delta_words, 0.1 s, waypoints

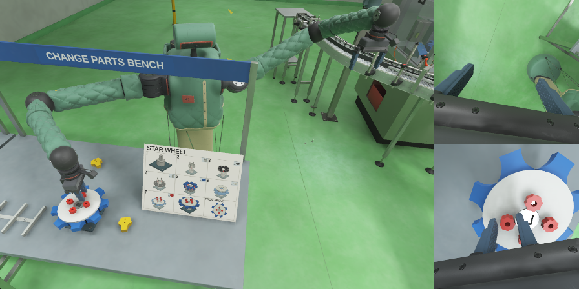R -532 854 646, 0 100 0, 14 0 -99, 33. L 669 456 1074, 0 100 0, -99 0 -14, 110. Base. Camera 970, 2 66 75, 100 -3 0

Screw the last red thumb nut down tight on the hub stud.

R right 0 ccw 41 L right 0 tipaway 0 B500500500
